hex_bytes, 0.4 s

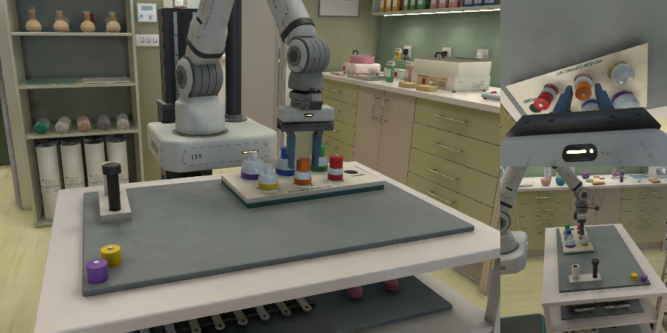R 116 268 926, 0 100 0, -99 0 -17, 42. Base. Camera 351, 0 29 96, 100 -1 0

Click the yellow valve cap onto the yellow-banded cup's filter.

84686262F8008008009DC800800800
